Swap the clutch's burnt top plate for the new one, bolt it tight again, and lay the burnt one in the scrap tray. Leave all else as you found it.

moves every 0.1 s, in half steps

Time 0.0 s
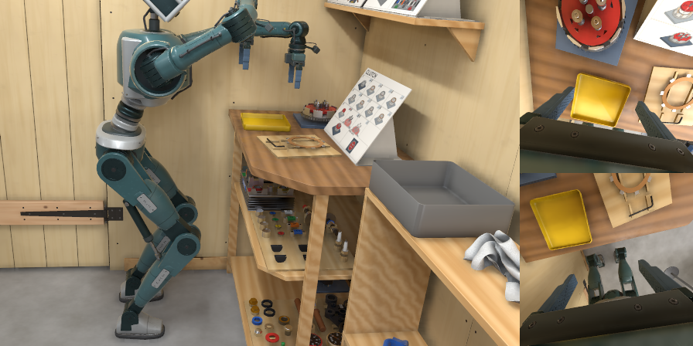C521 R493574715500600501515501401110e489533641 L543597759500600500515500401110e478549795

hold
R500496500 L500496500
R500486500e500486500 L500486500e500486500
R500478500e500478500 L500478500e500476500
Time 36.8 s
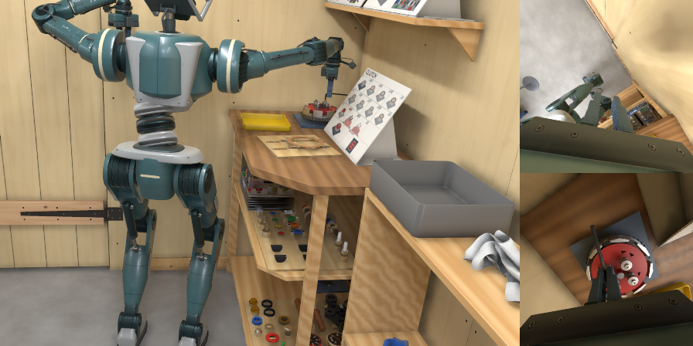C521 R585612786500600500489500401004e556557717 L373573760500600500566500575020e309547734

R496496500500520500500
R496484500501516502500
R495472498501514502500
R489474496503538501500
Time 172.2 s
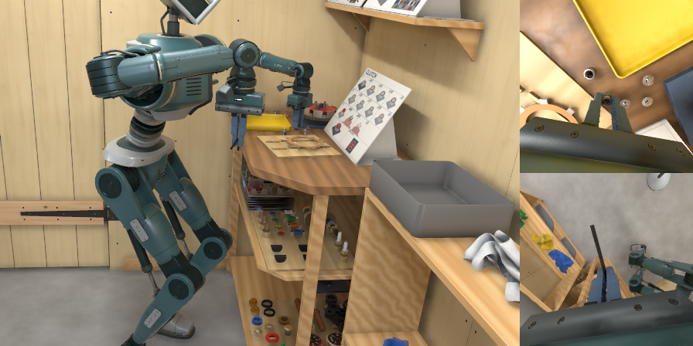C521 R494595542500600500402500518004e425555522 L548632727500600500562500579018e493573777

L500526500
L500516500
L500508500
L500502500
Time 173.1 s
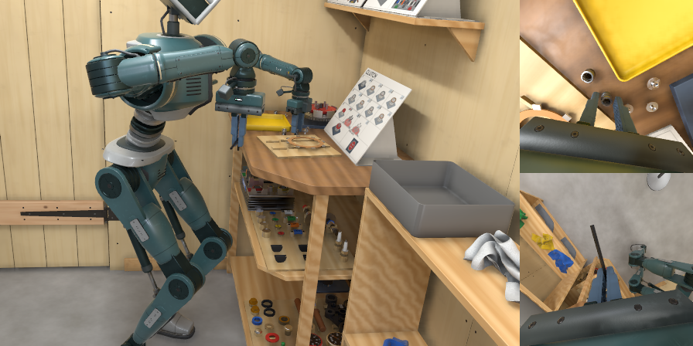C521 R494595542500600500402500518004e425555522 L548636727500600500562500579028e493574777

L500494500
L500484500
L501472503500498500500
L509462519500484500500
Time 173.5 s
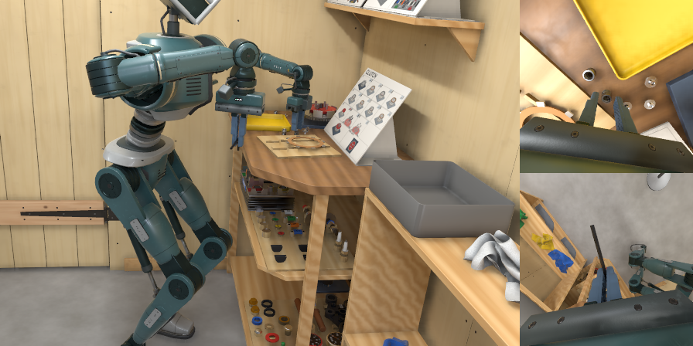C521 R494595542500600500402500518004e425555522 L548633727500600500562500579028e493573778

L519458538500466500500
L530458562500444500500
L540456580500428500500
L546454593500416500500
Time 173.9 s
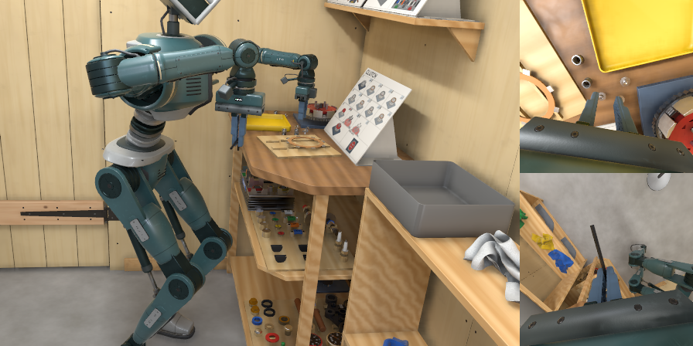C521 R494595542500600500402500518004e425555522 L554623739500600500528500596028e490571779

L549452601500410500500
L551452601500408500500
L550452599502408501500
L546456593502414501500
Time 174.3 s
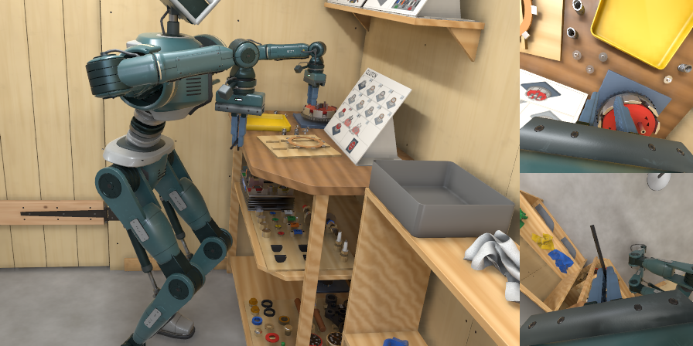C521 R494595542500600500402500518004e424555522 L564613761500600499462500592028e493571778

L543462585502424501500
L534482568502438501500
L525502549503454499500
L515516526503476499500
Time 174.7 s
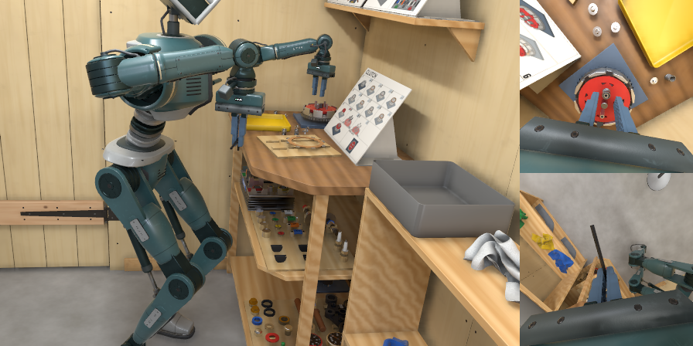C521 R494595542500600500402500518004e424555522 L572609775500600499424500565028e499573774

L507522509
L502516501
hold
hold
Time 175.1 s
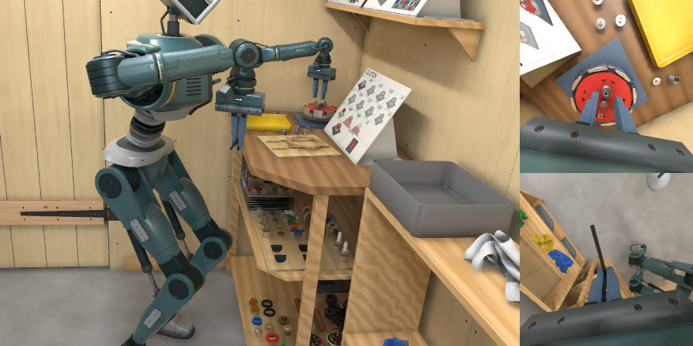C521 R494595542500600500402500518004e425555522 L572611777500600500422500562028e499573774

L501510498
L501522498
L501528498
L498528499
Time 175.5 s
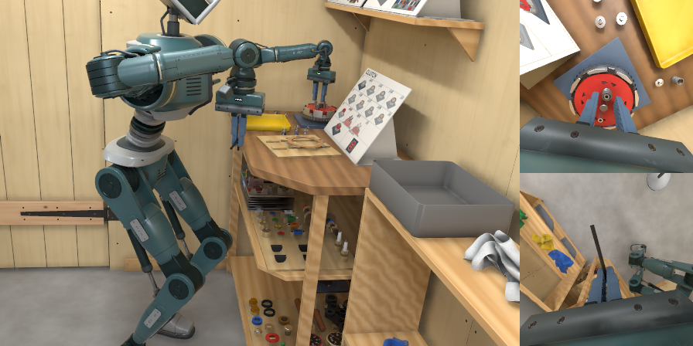C521 R494595542500600500402500518004e425555522 L572615776500600500422500562028e499574774

L500524500
L500520500
L500512500
hold
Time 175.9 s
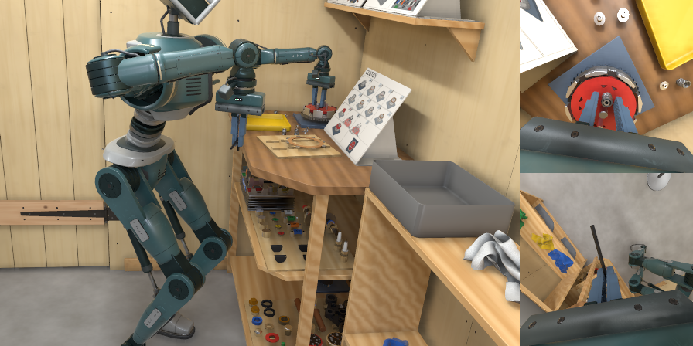C521 R494595542500600500402500518004e425555522 L572619776500600500422500562028e498574775

hold
hold
L500500500500500500472
hold
hold
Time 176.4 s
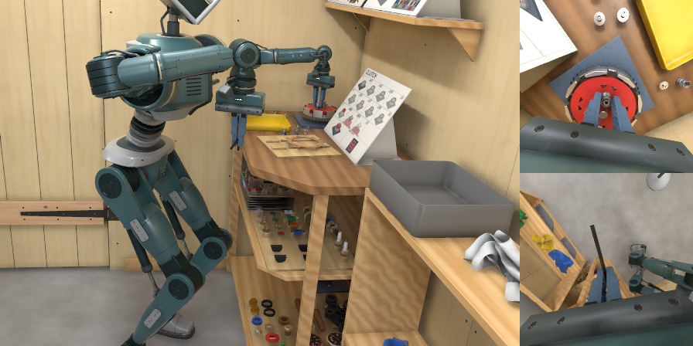C521 R494595542500600500402500518004e425555522 L572619776500600500422500562019e498574775

hold
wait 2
L500492500
L500480500
L501460498
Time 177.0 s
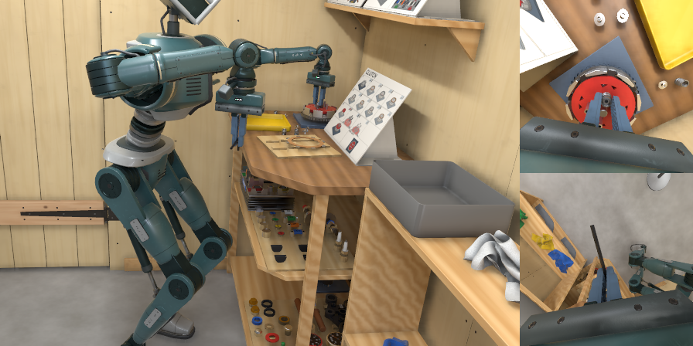C521 R494595542500600500402500518004e425555522 L572617776500600500422500562018e498574775

L500442494
L500446470
L499472430
L500496396
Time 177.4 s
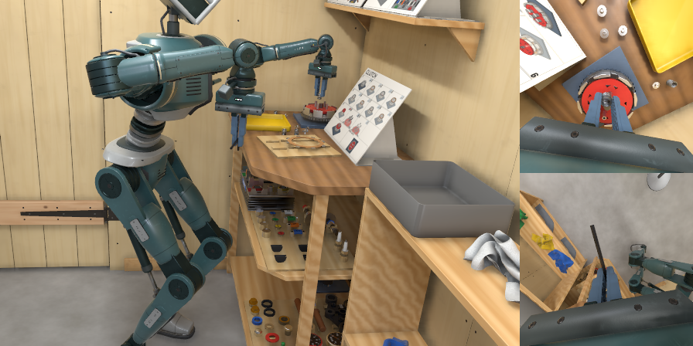C521 R494595542500600500402500518004e425555522 L572608769500600500422500562018e500573774

L500512381e515504491
L500518376
L500520374
L500522374
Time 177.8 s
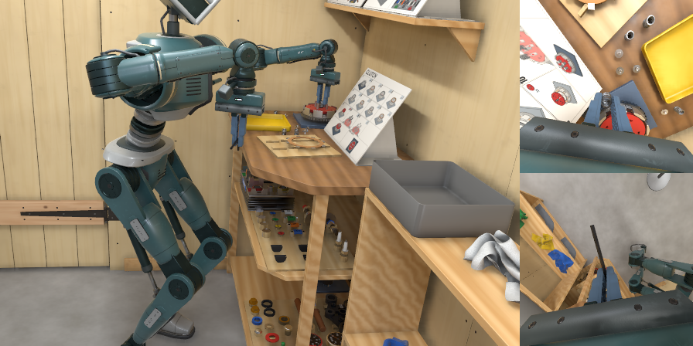C521 R494595542500600500402500518004e425555522 L572611743500600500422500562018e505575770

L500520374
L498518374
L498520374500500500500
L500520376
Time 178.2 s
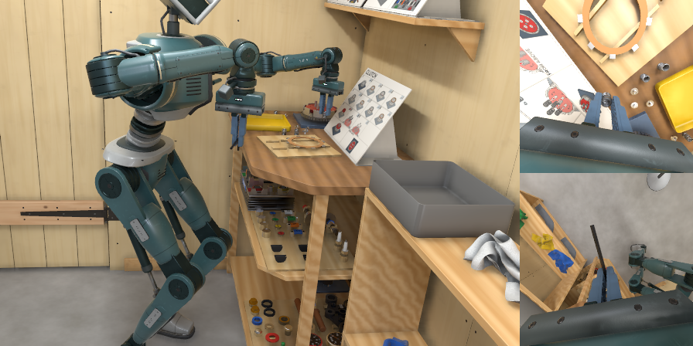C521 R494595542500600500402500518004e425555522 L572615716500600500422500562018e515580761

L500520376
L500518374e551506430
L500518374e548498427
L500518374e545504419
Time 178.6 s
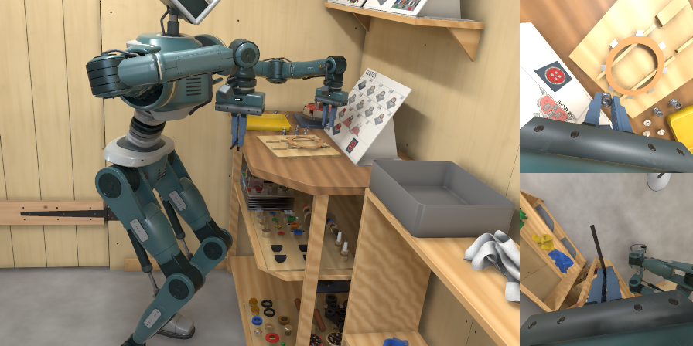C521 R494595542500600500402500518004e425555522 L572619689500600500422500562018e526582746

L500520374e542508409
L501520379
L499518387
L499526409
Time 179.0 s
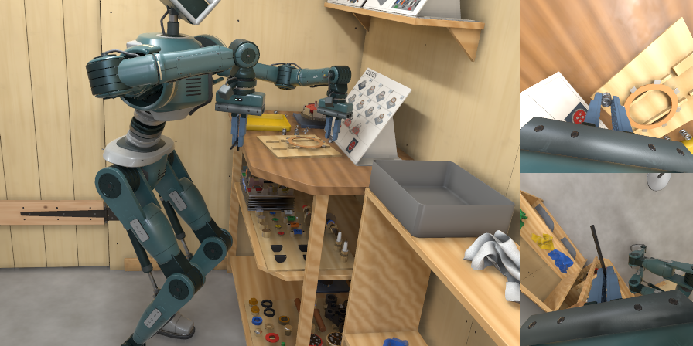C521 R494595542500600500402500518004e425555522 L572624664499600500422499562018e534584726

L500540437
L500546468
L500542489
L501530498
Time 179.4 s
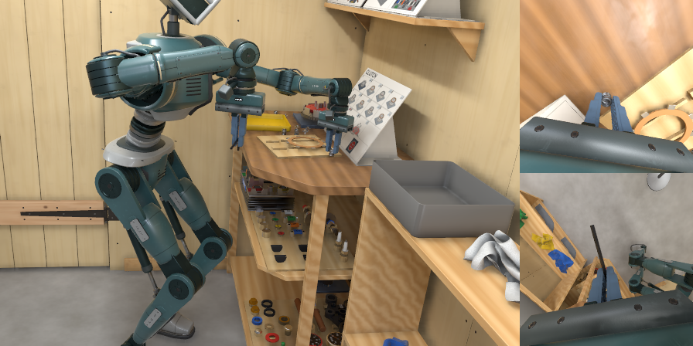C521 R494595542500600500402500518004e425555522 L572632655500600500422500562018e535587719

L500524500
L500516500
hold
hold
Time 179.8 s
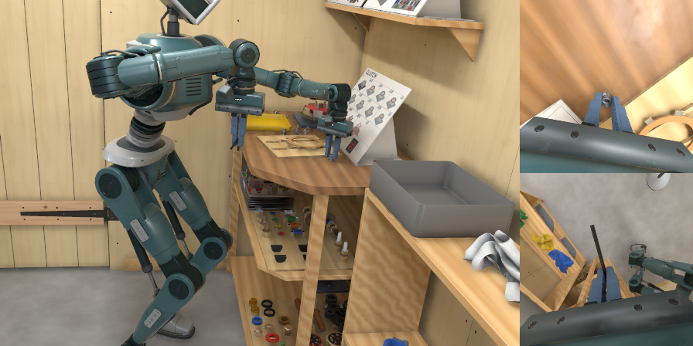C521 R494595542500600500402500518004e425555522 L572636655500600500422500562018e534589719

hold
L500500500500500500510
L500500500500500500509
hold
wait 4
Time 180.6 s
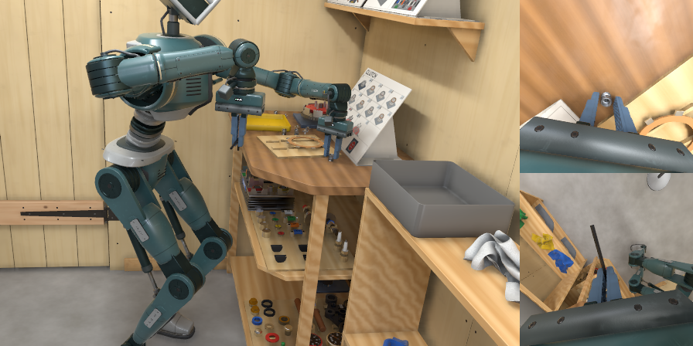C521 R494595542500600500402500518004e425555522 L572636655500600500422500562027e534589719

hold
L500498500
hold
L500490500
L500478500
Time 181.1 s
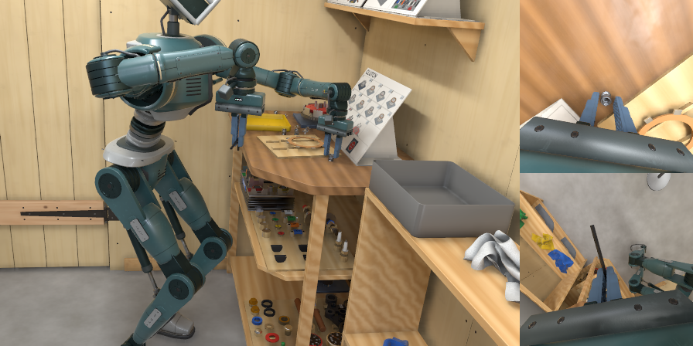C521 R494595542500600500402500518004e425555522 L572634655500600500422500562027e534588719

L501464509501498498500
L500456522501496498500
L502460548503490499500
L503474581503482499500
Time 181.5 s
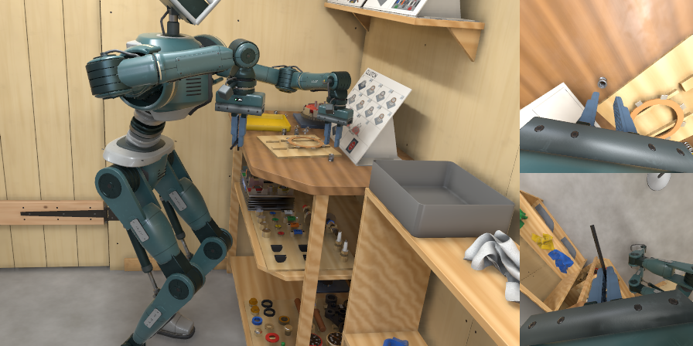C521 R494595542500600500402500518004e425555522 L572626662501600501418500558027e534585723

L505484608503476499500
L504488621503474499500
L502488624504474500500
L502488624504472500500
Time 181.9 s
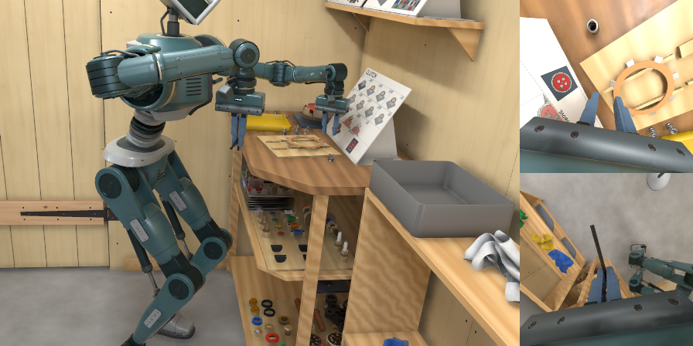C521 R494595542500600500402500518004e425555522 L573623688502600504409500541027e528583742

L504488625505472498500
L504488625505472498500
L504486625504474500500
L502486624506474500500
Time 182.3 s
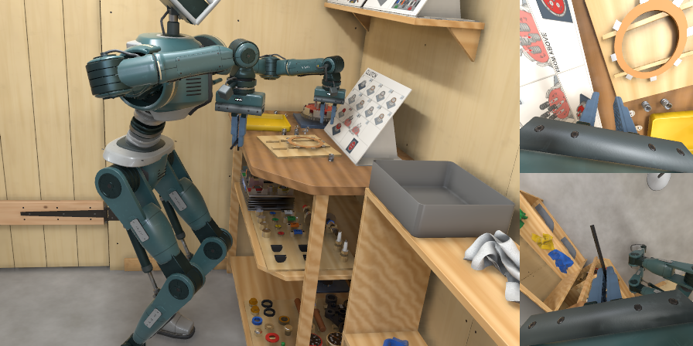C521 R494595542500600500402500518004e425555522 L574620715502600507402500522027e518580757

L502488626506472500500
L503488627504472500500
L504488621504474500500
L503488612506476500500
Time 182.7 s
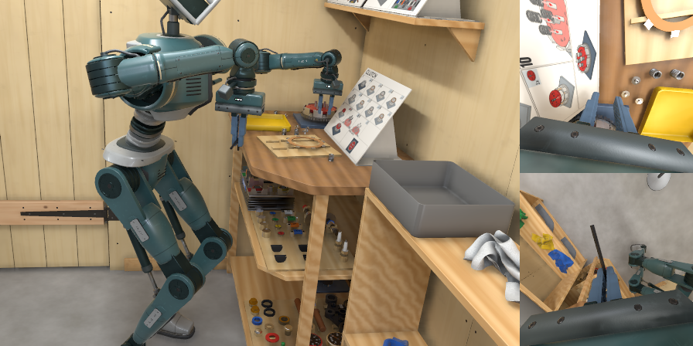C521 R494595542500600500402500518004e425555522 L574618741500599511400500502027e509577767

L502488598504478500500
L502490583504482500500
L500494563504486500500
L500496541503492499500
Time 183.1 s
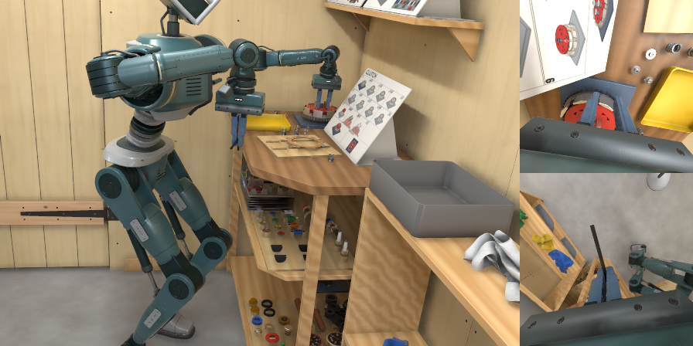C521 R494595542500600500402500518004e425555522 L575616757499599514401500490027e505575770

L501498524500494500500
L500498511500498500500
hold
hold
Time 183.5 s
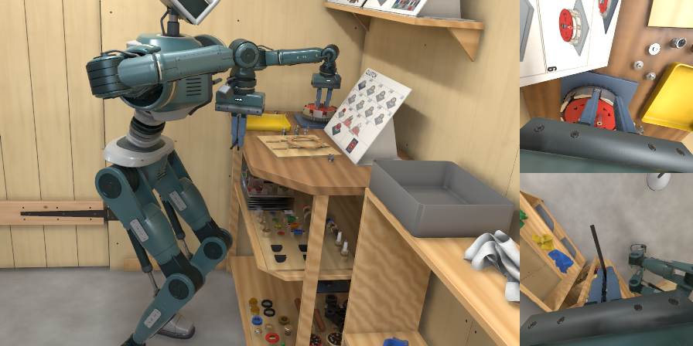C521 R494595542500600500402500518004e425555522 L575616759499599513401500488027e504575771

hold
L500514500
L500526500
L500536500
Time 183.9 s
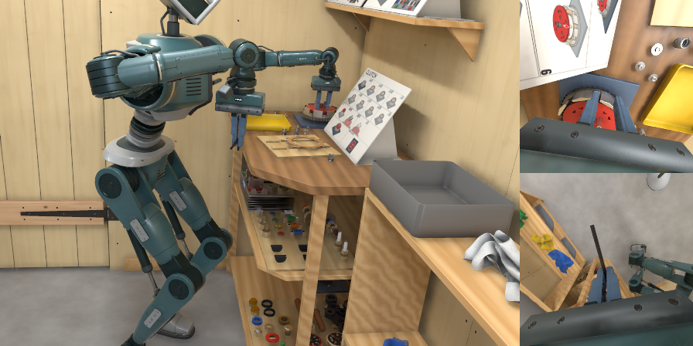C521 R494595542500600500402500518004e425555522 L575619759499599514401500489027e504575771

L502538501
L502534501
L500528500
L499516502
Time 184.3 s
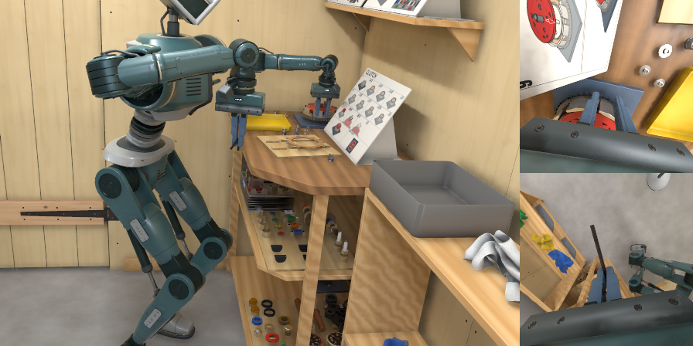C521 R494595542500600500402500518004e425555522 L575626759498599514401500489027e503577771

L500506506
L499500508
L499500508
hold
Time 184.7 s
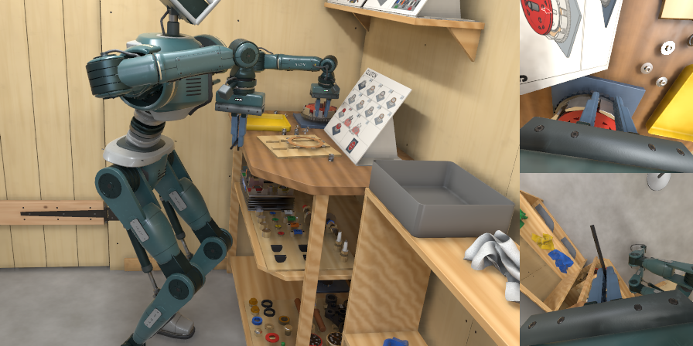C521 R494595542500600500402500518004e425555522 L575626761499599513401500489027e503577772

hold
hold
L499500502
L498500504
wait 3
L500492496
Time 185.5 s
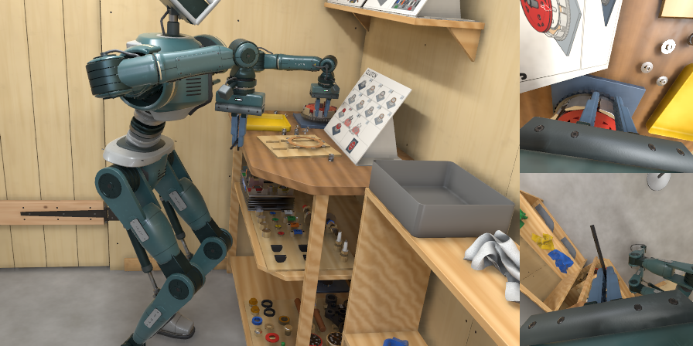C521 R494595542500600500402500518004e425555522 L574626761499599513401500489027e503576772

L501480492
L501462492
L501448498
L502446520496500500500
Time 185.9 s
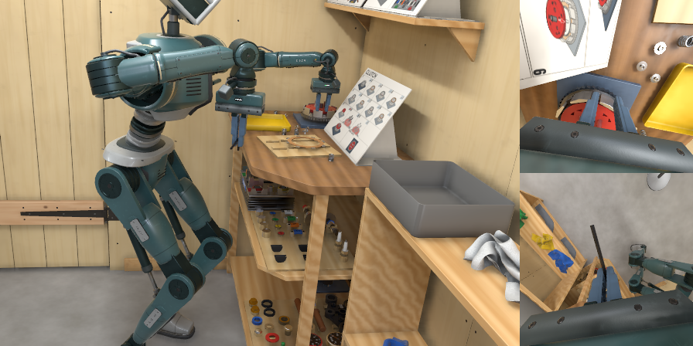C521 R494595542500600500402500518004e425555522 L574619760499599514401500488027e503575771

L504456543494500500500
L507474561490500498500
L507492572487500499500
L505500571487500499500
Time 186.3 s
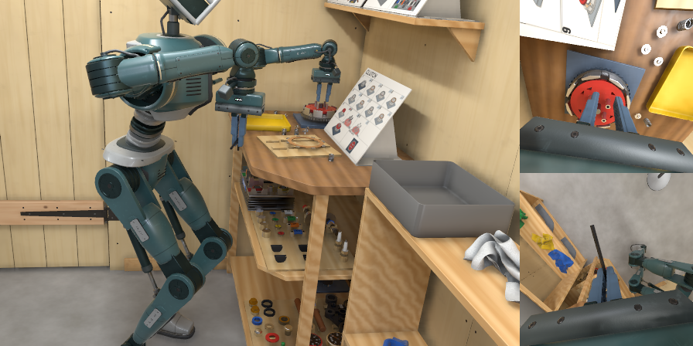C521 R494595542500600500402500518004e425555522 L576613772499600506401500488027e503574772

L505502561490500498500
L506508544493500497500
L504518526496500498500
L502528512
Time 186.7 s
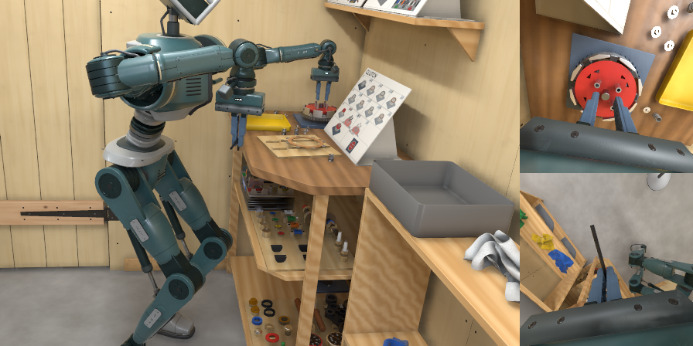C521 R494595542500600500402500518004e425555522 L577615782500600500401500488027e504574771

L501532503
L500530500500500500500
L500524500
L498514499
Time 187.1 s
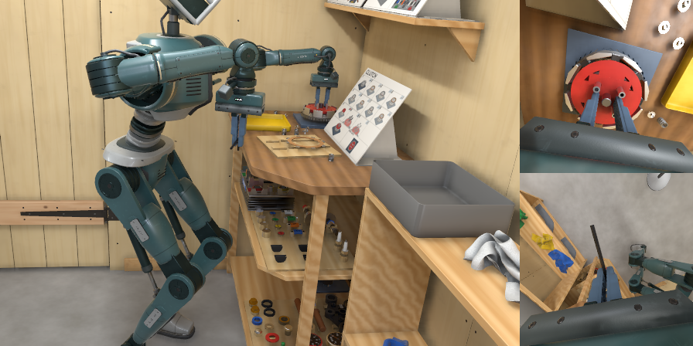C521 R494595542500600500402500518004e425555522 L577621782500600500401500488027e503575772

hold
L500500500
hold
L500500500500500500473
hold
